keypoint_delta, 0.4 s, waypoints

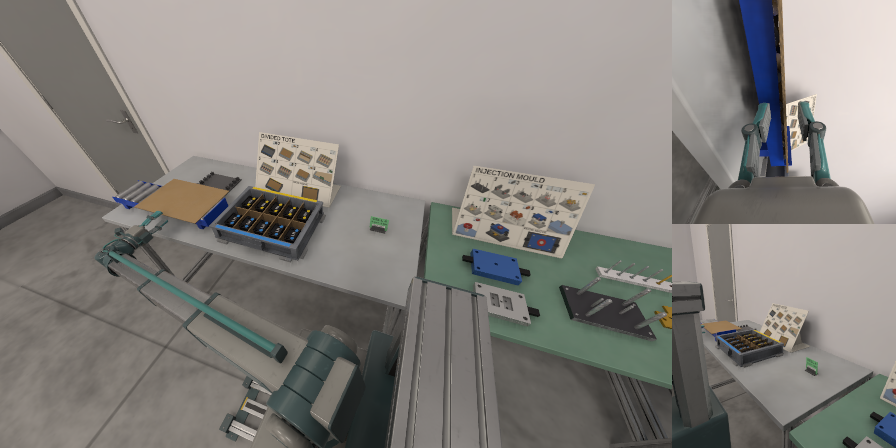R -761 728 775, 31 0 95, 0 -100 0, 36. Base. Camera 799, 0 70 71, 100 0 0

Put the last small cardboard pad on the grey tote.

R507499524500501500500501500
